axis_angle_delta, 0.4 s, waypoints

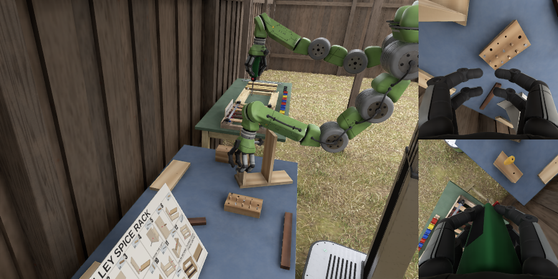R 704 -154 458, 6 2 -100, 61 79 5, 18, tips 19 -16 145, 18 18 145, -18 18 145, -18 -18 145. L 557 361 169, 12 15 -98, -83 55 -1, 18, tips 19 17 131, 18 -17 130, -18 -17 131, -18 17 131. Base. Camera 199 1313 790, 42 -80 -43, -88 -48 3

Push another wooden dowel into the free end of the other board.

right position: -0.1 0.1 0.1; rotation: -0.37 -0.93 0.05 0.1; gripper: 0.3; thumb: -0.1 2.9 -1.6; index: 0.0 -4.2 -2.6; middle: 0.1 -4.2 -2.6; ring: 0.1 4.1 -2.5
left position: -7.5 6.4 -10.1; rotation: 0.06 0.03 1.00 18.7; thumb: 0.0 0.0 0.1; index: 0.0 0.0 0.0; middle: 0.0 0.0 0.0; ring: 0.0 0.0 0.0
base: 0.0 0.0 0.0
